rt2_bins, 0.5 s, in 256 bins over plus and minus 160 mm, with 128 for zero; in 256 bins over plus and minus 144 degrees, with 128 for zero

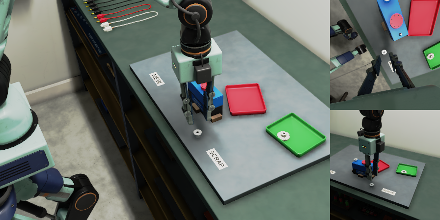R 443 -188 98, 1 0 -100, 97 -22 1, 31. Base. Camera 78 -808 761, 31 68 -67, 88 -47 -7

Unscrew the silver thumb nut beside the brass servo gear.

0 162 187 153 128 128 106 198 128 128 128
